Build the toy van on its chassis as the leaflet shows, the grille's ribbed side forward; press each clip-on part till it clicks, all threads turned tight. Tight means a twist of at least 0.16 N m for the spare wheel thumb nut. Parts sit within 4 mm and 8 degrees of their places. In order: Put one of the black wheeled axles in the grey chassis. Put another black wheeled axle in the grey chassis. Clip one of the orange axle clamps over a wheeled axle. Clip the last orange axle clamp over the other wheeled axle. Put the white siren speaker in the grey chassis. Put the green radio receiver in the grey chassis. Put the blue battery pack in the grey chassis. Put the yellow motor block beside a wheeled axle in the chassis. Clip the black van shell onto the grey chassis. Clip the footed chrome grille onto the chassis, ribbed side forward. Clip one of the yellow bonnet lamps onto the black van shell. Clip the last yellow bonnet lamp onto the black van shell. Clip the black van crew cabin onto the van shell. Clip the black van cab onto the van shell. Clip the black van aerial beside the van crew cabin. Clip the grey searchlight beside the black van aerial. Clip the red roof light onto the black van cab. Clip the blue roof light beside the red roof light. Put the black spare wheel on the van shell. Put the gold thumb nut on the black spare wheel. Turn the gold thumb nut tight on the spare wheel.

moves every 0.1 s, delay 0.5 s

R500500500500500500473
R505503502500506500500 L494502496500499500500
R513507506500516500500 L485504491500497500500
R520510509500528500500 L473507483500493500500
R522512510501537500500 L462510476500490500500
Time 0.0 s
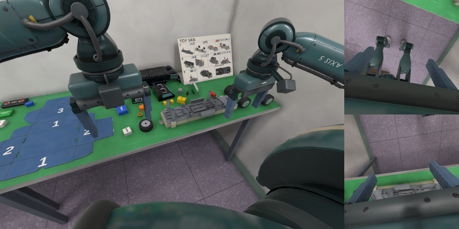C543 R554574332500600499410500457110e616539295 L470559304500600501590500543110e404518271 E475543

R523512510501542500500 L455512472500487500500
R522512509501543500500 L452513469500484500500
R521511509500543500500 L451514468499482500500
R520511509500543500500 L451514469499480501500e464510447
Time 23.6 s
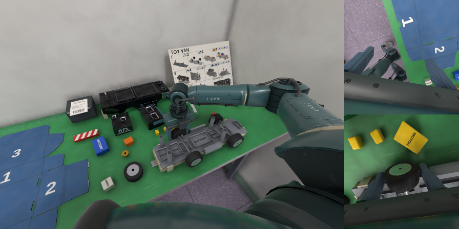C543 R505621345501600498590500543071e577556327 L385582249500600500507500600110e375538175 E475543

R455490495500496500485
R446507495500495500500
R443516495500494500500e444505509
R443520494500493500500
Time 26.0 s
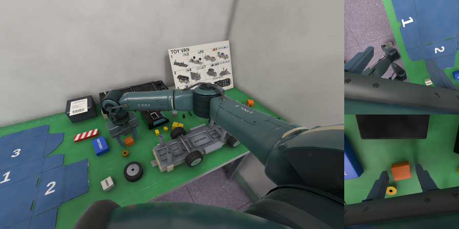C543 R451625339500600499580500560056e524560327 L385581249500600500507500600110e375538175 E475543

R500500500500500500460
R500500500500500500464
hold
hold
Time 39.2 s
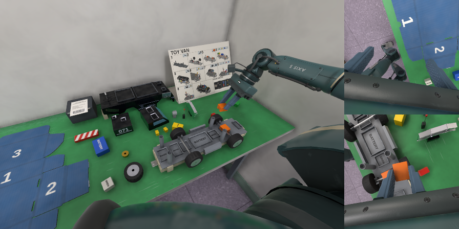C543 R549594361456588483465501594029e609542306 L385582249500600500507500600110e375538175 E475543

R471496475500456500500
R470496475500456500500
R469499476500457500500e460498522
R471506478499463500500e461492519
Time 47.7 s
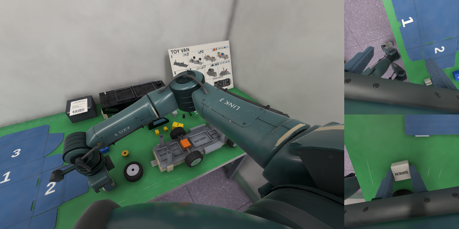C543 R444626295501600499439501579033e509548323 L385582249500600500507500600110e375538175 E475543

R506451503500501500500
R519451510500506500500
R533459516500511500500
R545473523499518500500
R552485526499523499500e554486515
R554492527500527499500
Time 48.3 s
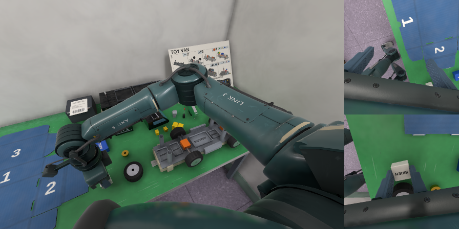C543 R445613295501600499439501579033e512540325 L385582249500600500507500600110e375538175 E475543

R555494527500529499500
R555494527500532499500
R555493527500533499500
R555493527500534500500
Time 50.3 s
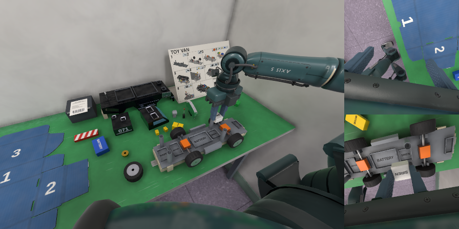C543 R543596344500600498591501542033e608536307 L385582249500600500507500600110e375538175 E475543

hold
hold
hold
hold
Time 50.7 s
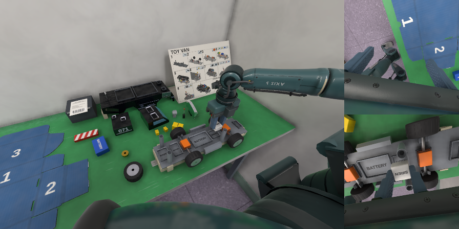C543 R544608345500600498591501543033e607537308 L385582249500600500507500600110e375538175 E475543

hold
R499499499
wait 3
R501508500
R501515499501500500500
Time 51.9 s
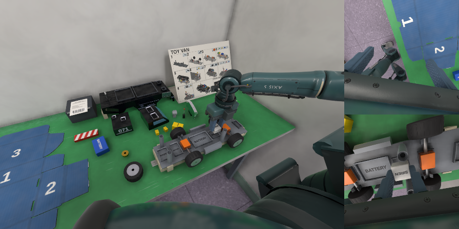C543 R544611345500600498591501543033e607538308 L385582249500600500507500600110e375538175 E475543

hold
hold
R500500500
R500500500500500500510
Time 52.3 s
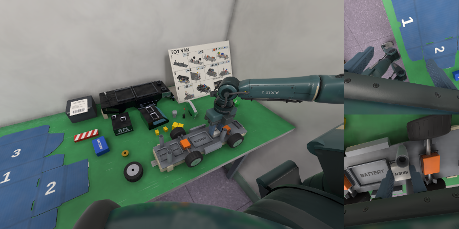C543 R544616344500600499591501542033e606539309 L385582249500600500507500600110e375538175 E475543

hold
hold
hold
R500498500
R500489500
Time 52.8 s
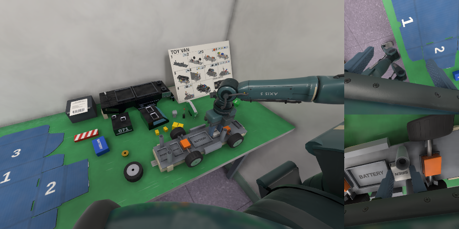C543 R544617345500600499591501543036e606539309 L385582249500600500507500600110e375538175 E475543

R501478500
R505465504
R510458510500500499513
R522465521500496499500
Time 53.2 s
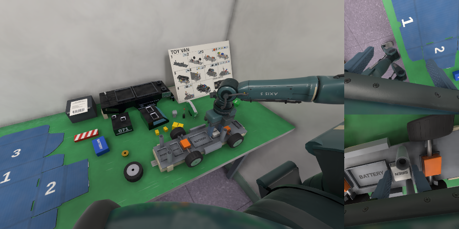C543 R544616345500600499591501542043e606539309 L385582249500600500507500600110e375538175 E475543

R533479531500491500500
R540494536500488500500
R542503538500487500500
R543507538500486499500
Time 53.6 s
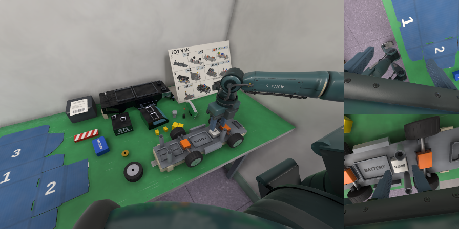C543 R546603346500600499590500543045e609537306 L385582249500600500507500600110e375538175 E475543

R542507539500485499500e493497507
R541507538500486499500e491496510
R539506536501488499500
R533507531501491499500
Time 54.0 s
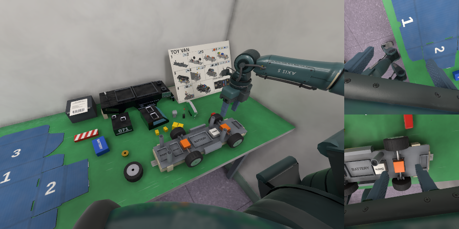C543 R562599361500600499583501556056e610537304 L385582249500600500507500600110e375538175 E475543

R525508524500494500500
R515511515500497500500
R507512507
R502508502
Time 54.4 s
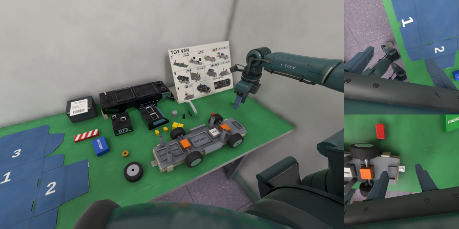C543 R579602377500600499570501571056e607537308 L385582249500600500507500600110e375538175 E475543

hold
hold
hold
R500500500
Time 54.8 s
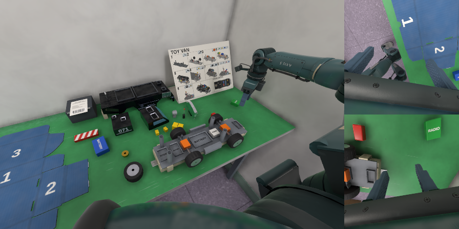C543 R586606384500600499566501575056e603538313 L385582249500600500507500600110e375538175 E475543

B506495500
B516487501
B528479501
B535473502
B536472502
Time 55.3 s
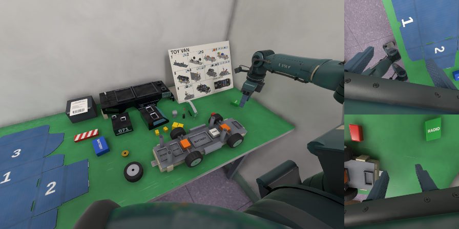C543 R586606384500600499566501575056e603538313 L385582249500600500507500600110e375538175 E475543

B532475502
B524482501
B512491500
hold
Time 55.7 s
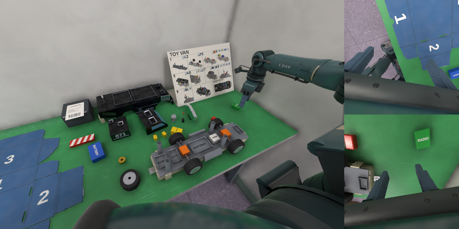C543 R586606384500600500566500575056e603538312 L385582249500600500507500600110e375538175 E475543

hold
hold
hold
hold
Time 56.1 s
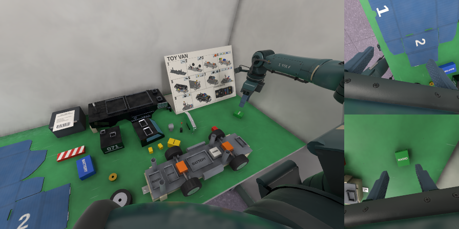C543 R586607384500600499566501575056e603538312 L385582249500600500507500600110e375538175 E475543

hold
R500507501
R501516502
R501522502499500500500
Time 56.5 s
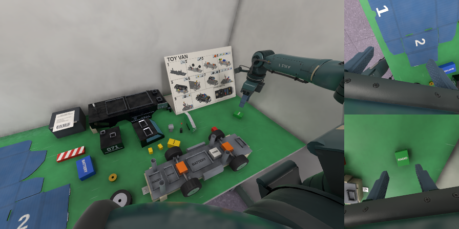C543 R586607384500600499566501575056e603538312 L385582249500600500507500600110e375538175 E475543

R500523501
R499518500
R501512500
R500506500
hold
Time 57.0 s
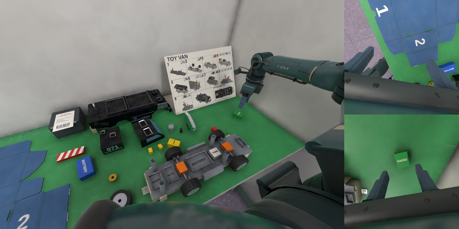C543 R587611385500600499566501575056e601539314 L385582249500600500507500600110e375538175 E475543

hold
hold
R501510500
R501519500501499501500
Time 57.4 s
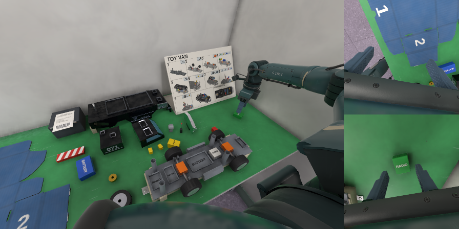C543 R587618385500600499566501575056e600541315 L385582249500600500507500600110e375538175 E475543

R500520500
R500515500
R499509500
hold
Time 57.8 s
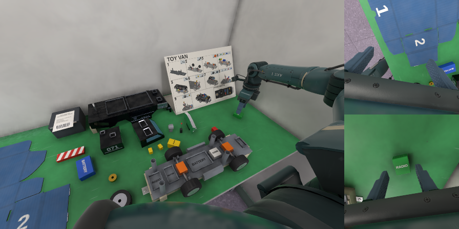C543 R587619385500600499566501575056e600542315 L385582249500600500507500600110e375538175 E475543

hold
R501499500500500500460
R501500500500500500460
R500500500500500500460
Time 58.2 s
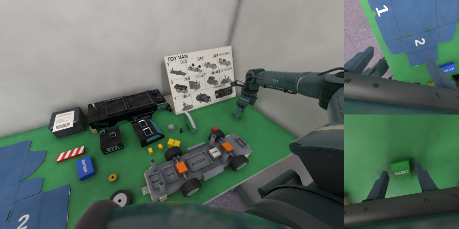C543 R587626385499600499566501575056e599544316 L385582249500600500507500600110e375538175 E475543

R500500500500500500460
hold
hold
hold
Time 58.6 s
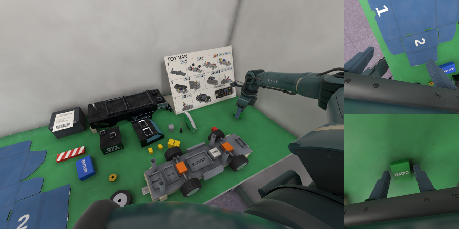C543 R587626385499600500566501575040e599544316 L385582249500600500507500600110e375538175 E475543

hold
R500489500
R500476500
R500461500
R498453499
R491452492500501500500
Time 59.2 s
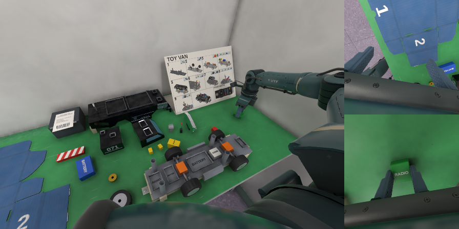C543 R587626385499600500566501575035e599544316 L385582249500600500507500600110e375538175 E475543

R481458483499502500500
R470474473499503500500
R460488466500504500500
R456496462500504500500
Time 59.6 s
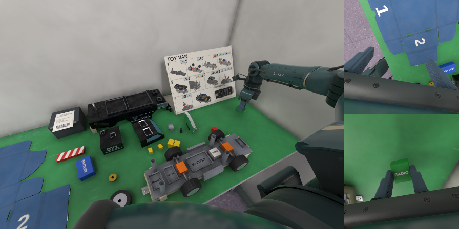C543 R586611385499600500566501575035e602540313 L385582249500600500507500600110e375538175 E475543

R455496461499505500500
R455496461499505500500e502497496
R455497461499506501500e499497500
R455497461500506501500e497497503
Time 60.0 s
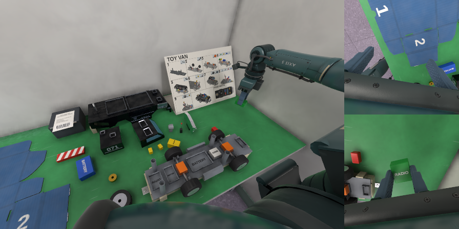C543 R575599374500600500569500573035e608537307 L385582249500600500507500600110e375538175 E475543

R455497461499506501500e493497508
R455496461499506500500e490495512
R455496461499506500500
R455496461500507501500
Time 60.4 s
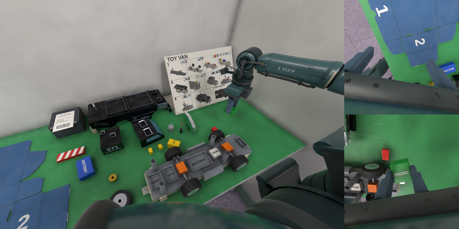C543 R556597358500600500574500568035e610537305 L385582249500600500507500600110e375538175 E475543

R455496461500507501500
R455496462499507500500
R455496462499506500500e466488527
R455496461499506501500
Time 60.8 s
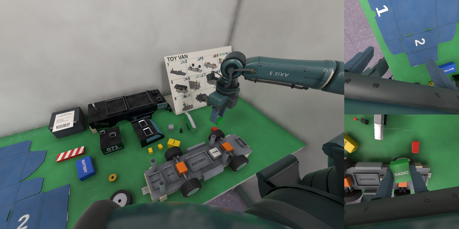C543 R538595341501600500579500561035e605535310 L385582249500600500507500600110e375538175 E475543

R455495460500506501500
R455495460500506501500
R456496461499505500500
R457496463499504500500e440489516
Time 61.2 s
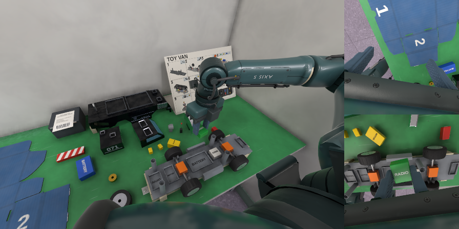C543 R519594324501600499585500553035e593532320 L385582249500600500507500600110e375538175 E475543

R460498465499504501500
R469507472500503501500
R479518481
R489527491
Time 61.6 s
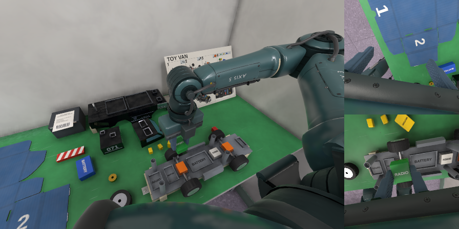C543 R501592307501600499589499546035e571528330 L385582249500600500507500600110e375538175 E475543

R496531497
R500533500
R500531501
R500525501
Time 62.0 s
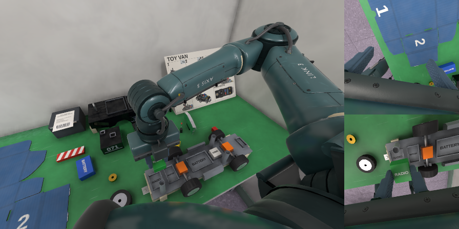C543 R487594295501600500591499542035e551527334 L385582249500600500507500600110e375538175 E475543

R500517501
R501509500
hold
hold
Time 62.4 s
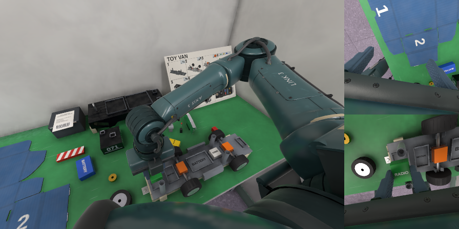C543 R486608295501600499591500542035e547535334 L385582249500600500507500600110e375538175 E475543

R500500500
hold
R500503500
R500505500499501500500e497500499
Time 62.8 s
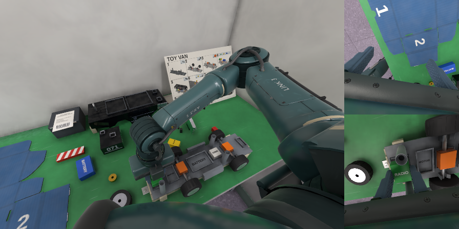C543 R486613295501600499591500542035e547538335 L385582249500600500507500600110e375538175 E475543

R500507500
R500507500
R500507500
R500506500
R500504500
hold
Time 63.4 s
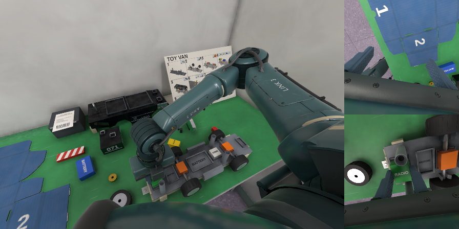C543 R487614295501600499591500542035e547539335 L385582249500600500507500600110e375538175 E475543

hold
R500501500500500499510
R500501500500500499507
R500501500
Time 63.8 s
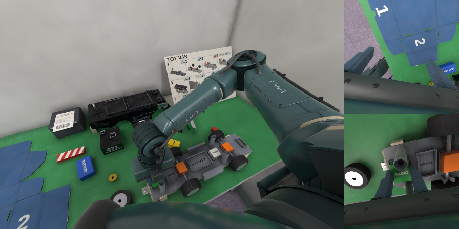C543 R486617295501600499591500541035e546540335 L385582249500600500507500600110e375538175 E475543

hold
R500494500 L498505500500503500460
R500484500 L493514501500508500500
R503471501 L488526502500516500500
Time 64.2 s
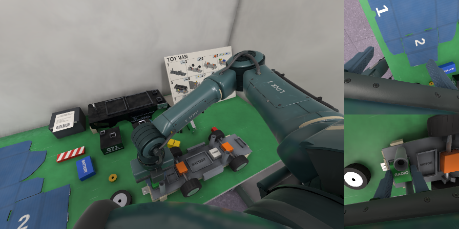C543 R486617295502600499591499541042e546540334 L385582249500600500507500600110e375538175 E475543

R507459504 L484537503500525500500
R518457510500505500500 L484541503500525499500
R533465517500514501500 L488538502500517500500
R544477523500522501500e564487487 L494530501500508500500
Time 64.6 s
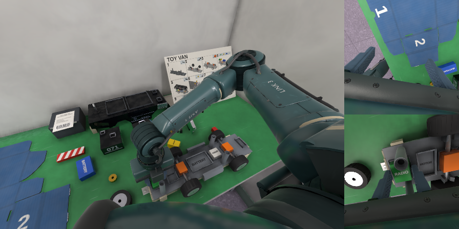C543 R487614295502600499591499541042e546539334 L383585249500600500513500599096e375538175 E475543

R549488527500527500500 L499521500
R549495529500528500500 L499512500
R548497531501528500500
R546497526501524499500 L500501500
